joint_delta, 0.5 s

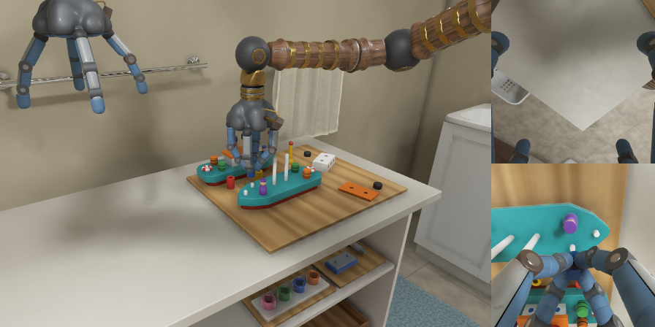R joints 21 65 -92 101 65 -93 35, 589 51 121, 0 0 -100, 71 71 0, 11, tips 0 -14 179, 16 0 178, 1 17 179, -14 0 179. L joints 68 101 -94 107 -80 83 -52, 639 414 347, 0 0 -100, 0 -100 0, 195, tips 0 110 179, 110 0 179, 0 -110 179, -110 0 179. Torso joints 412. Camera -105 504 501, 77 -48 -42, -53 -85 0

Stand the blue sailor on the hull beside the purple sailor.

R504482485487480516490489t500506497i493500497m500490495r510500495
